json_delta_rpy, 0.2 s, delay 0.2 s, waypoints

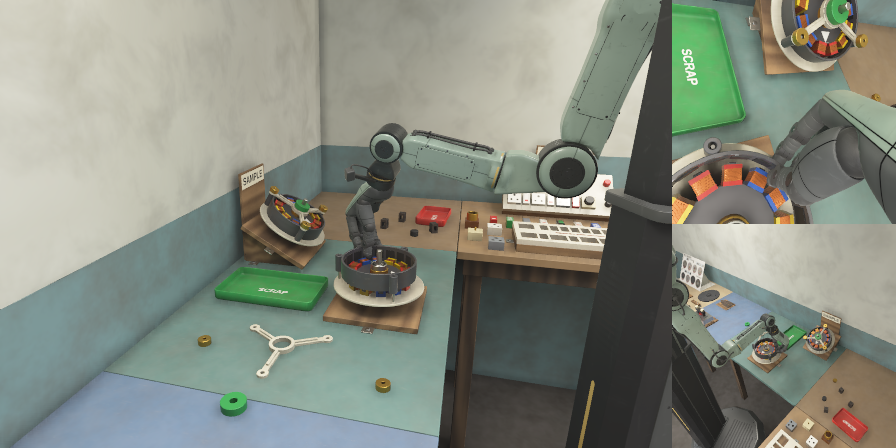R 314 418 102, -30 -8 -95, 90 32 -31, 0, tips 23 46 148, 27 65 150, 2 61 148, -14 51 138. Base. Camera -690 608 512, 94 -11 -32, -12 -99 0

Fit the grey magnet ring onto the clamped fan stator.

{"arm": {"position": {"x": -9.7, "y": -2.5, "z": 2.5}, "rotation": {"roll": 0.2, "pitch": 1.2, "yaw": -0.6}, "thumb": {"thumb_x": 5.5, "thumb_y": 51.1, "thumb_z": -32.0}, "index": {"index_x": -1.9, "index_y": -34.0, "index_z": -18.5}, "middle": {"middle_x": 3.7, "middle_y": -12.4, "middle_z": -6.9}, "ring": {"ring_x": 0.4, "ring_y": -2.2, "ring_z": -0.6}}}
